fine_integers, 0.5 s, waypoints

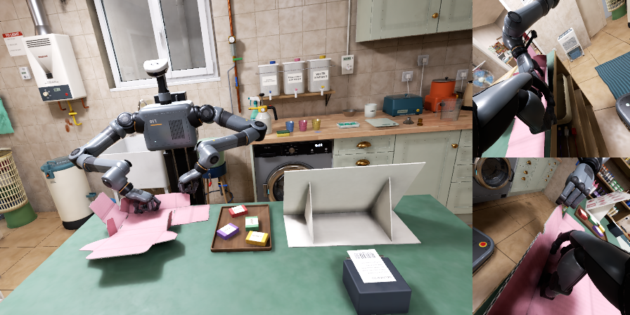R 476 -79 2, 1 0 -100, 3 100 0, 26, tips 17 17 108, 27 75 109, 6 44 75, -13 40 67. L 415 101 43, 1 -14 -99, -18 97 -14, 0, tips 17 -39 107, 24 -50 108, 6 -44 69, -13 -41 62. Base. Camera 1535 335 614, -94 1 -35, 5 99 -10
47607,-7928,239,463,31291,67,2624,1727,1657,10782,2654,7496,10903,560,4366,7485,-1309,4009,6684,41545,10064,4252,2883,-31182,2281,0,1701,-3888,10741,2416,-4959,10835,560,-4392,6881,-1331,-4124,6154,0,0,0

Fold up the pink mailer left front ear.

47518,-8155,-778,446,31346,-84,2905,1718,1641,10938,2655,7997,11181,560,4368,7449,-1315,4010,6615,47337,10084,4544,2923,-31193,2258,32,1763,-4135,10698,2419,-4904,10769,560,-4387,6940,-1313,-4056,6209,1,0,3
